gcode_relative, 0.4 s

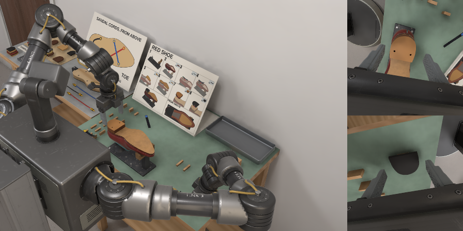R 409 -302 847, 0 31 -95, -100 0 0, 82. L 440 169 986, 4 0 -100, 100 -1 4, 81. Camera -370 -816 2063, 59 48 -65, 64 -77 1

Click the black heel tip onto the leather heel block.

T1 G91 G1 X-0.4 Y6.1 Z-18.1 A0.2 B-0.3 C0.1 S82.0
T2 G91 G1 X2.5 Y86.7 Z28.8 A-2.8 B-8.8 C0.1 S80.7
